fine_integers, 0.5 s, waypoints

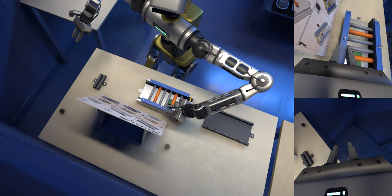R 403 -403 1002, 70 -13 -70, -18 -98 0, 30. L 313 270 911, 24 -67 -70, -94 -35 1, 21. Base. Camera 680 458 1979, -29 -27 -92, -71 71 1
40279,-40294,100160,28268,-2501,11775,3012,31333,27040,91063,20939,-14468,8697,2091,0,0,0

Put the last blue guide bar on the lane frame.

40254,-40297,100172,28268,-2500,11775,3012,31370,27007,90421,20931,-14470,8706,1102,14,0,-3
